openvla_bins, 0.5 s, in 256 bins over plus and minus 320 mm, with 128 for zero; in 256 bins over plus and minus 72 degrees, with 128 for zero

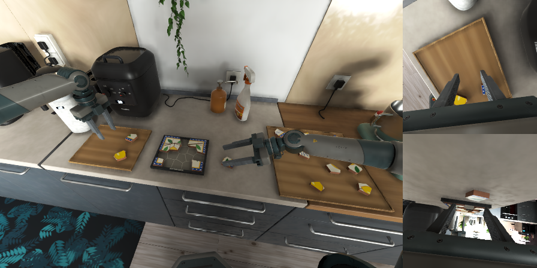R 104 90 664, -89 24 40, -12 71 -69, 75. L -434 -10 720, 0 69 72, 42 -66 63, 56. Base. Head -6 46. Camera 586, 0 -69 -72

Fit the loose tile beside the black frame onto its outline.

129 123 122 123 158 98 149 128 128 128 128 128 128 112 128 128 128 128 128
